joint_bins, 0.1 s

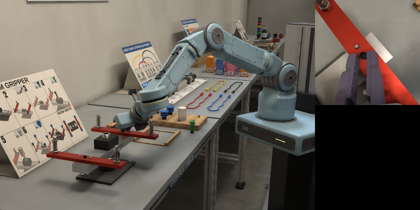R joints 4 61 19 68 -96 90 -81, 720 -81 86, 7 -74 -67, -100 -9 0, 12. Torso joints 506. Base. Camera 1389 1082 511, -55 -80 -25, -83 56 1

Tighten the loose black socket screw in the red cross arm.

128 128 128 128 128 128 128 83 128 128 128 128
